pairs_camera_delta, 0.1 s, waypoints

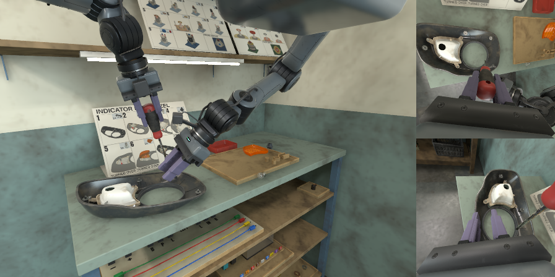R -111 89 578, -70 70 12, -45 -57 69, 26. L -150 -54 575, 17 82 55, 91 -34 23, 32. Base. Camera 1217, -2 -96 -26

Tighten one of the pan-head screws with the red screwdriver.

R: position x=-20 y=+31 z=-25 rotation rx=-0.2 ry=+3.5 rz=+3.4 | L: position x=-8 y=+1 z=-6 rotation rx=-7.8 ry=-14.5 rz=-6.4 grip=-32 | base forward=+0 left=+0 turn_left=+0.0
